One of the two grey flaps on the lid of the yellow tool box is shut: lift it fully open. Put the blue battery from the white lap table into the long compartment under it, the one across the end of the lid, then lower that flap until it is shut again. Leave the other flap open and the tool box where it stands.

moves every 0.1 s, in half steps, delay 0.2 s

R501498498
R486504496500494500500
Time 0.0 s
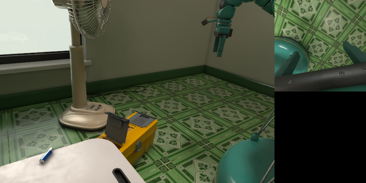C523 R601546497500600500521500598110e652488480

R467514495500486500500
R440526492499476502500
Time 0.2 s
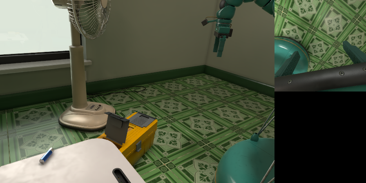C523 R601546497500600500521500598110e652488480

R416536488499468502500e425542514
R404542486499462502500
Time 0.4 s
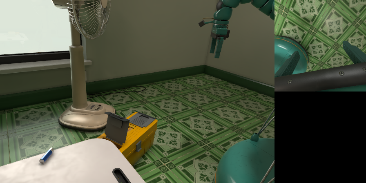C523 R596548497500600500514500599110e649489481

R400542486498460504500e407548511
R400540486498458504500e406544506
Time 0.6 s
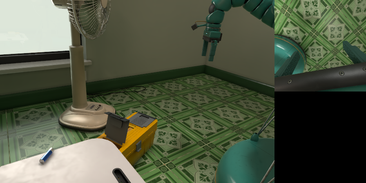C523 R586552495499600498501502600110e641493483

R400542484498460504500
R400544484501460503500
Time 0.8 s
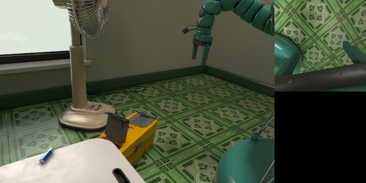C523 R578556494499600498490502599110e631498484

R400544486500460504500
R400544486502460505500
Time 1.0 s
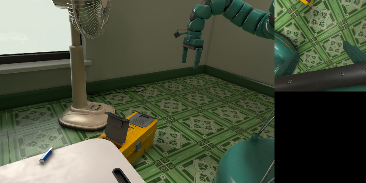C523 R565562493498600496472504596110e621502484

R401544489502460505500
R405548488502460505500
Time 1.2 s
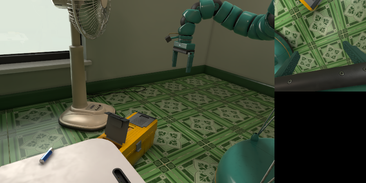C523 R557566491498600495461504592110e611506483

R408554487501460507500
R412564487501460507500
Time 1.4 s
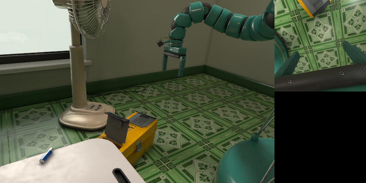C523 R544572490498600494445504583110e601509482

R421572491502460505500
R438568493504464506500
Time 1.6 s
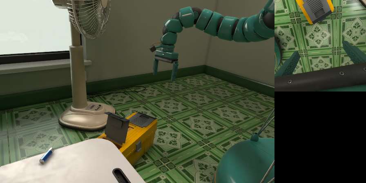C523 R537577489497600493436503577110e592512479

R453552493504472506500e453516474
R473530497503484503500e468506482
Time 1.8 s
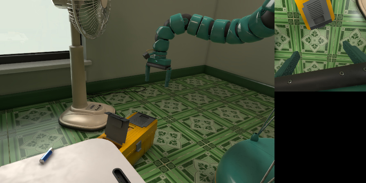C523 R526587487497600492423503564110e582516475

R489512500503494503500e490502492
Re503502499
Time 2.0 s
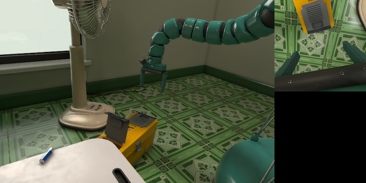C523 R522592486496600492417501556110e576518472

R502498501502500501500
hold
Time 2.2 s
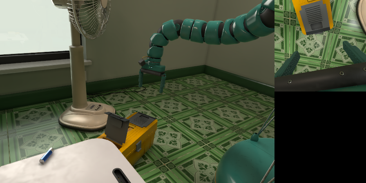C523 R521593486495600492417500555110e575518471

R502504501
R502518501e500520500
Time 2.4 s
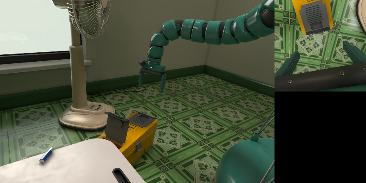C523 R521593487495600492417500555110e575518471

R500532500e500538500
R500546500e498548499
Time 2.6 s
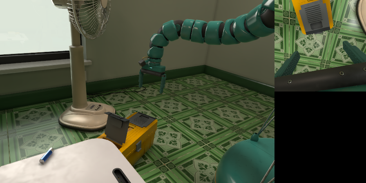C523 R521593487495600492417500555110e575518471

R500552500e498552499
R501552498e499552497
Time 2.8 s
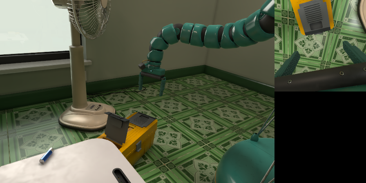C523 R521597487495600492417500555110e575522471

R500540500e498540499
R500534500e500538500
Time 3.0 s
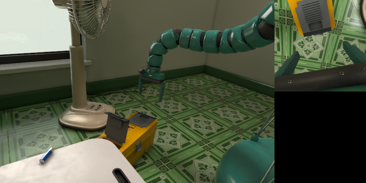C523 R521604487495600492417500555110e575528471

R501528498e503540503
R500514500e503526503
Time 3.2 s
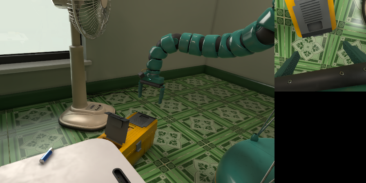C523 R521609487495600492417500555110e575532471

Re499506502
R500498500
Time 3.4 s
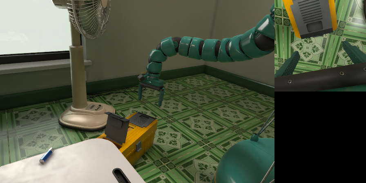C523 R522612487495600493417500555110e575536471

hold
R501500498
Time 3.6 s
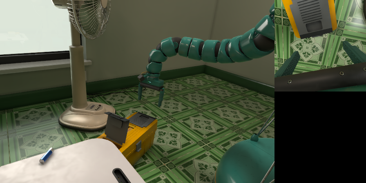C523 R521612487495600493417500555110e575537471

R501500498500500500460
R502524494500500500460
R502554490500500500460
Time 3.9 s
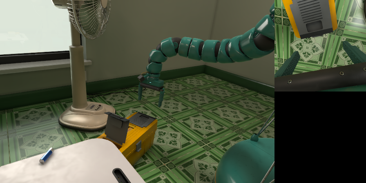C523 R521612487495600493417500555110e575537471

R501570487502502501460
R501568487502500501467
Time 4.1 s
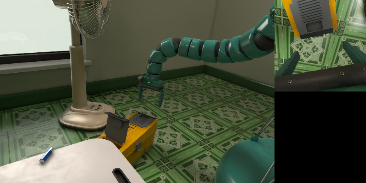C523 R521612487495600493417500555110e575538471

R500558489502500501500
R496548490
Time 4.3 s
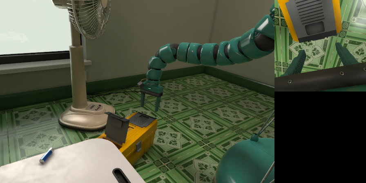C523 R522622485495600492417500556070e573542468

R496532494
R496518494
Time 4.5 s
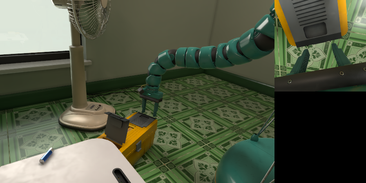C523 R522627484495600492417500555057e571545465

R498506495
R501502498
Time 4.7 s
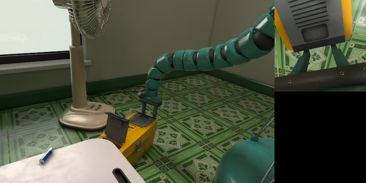C523 R521633483495600492417500556053e569546464

hold
hold
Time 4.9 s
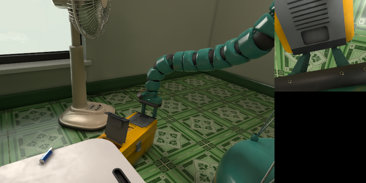C523 R521634483495600493417500556053e569547463

hold
hold
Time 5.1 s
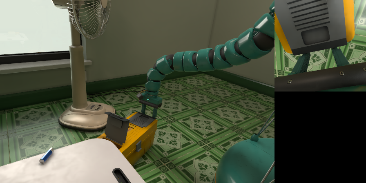C523 R521634483495600493417500556053e569547463

R500496500
R499496502
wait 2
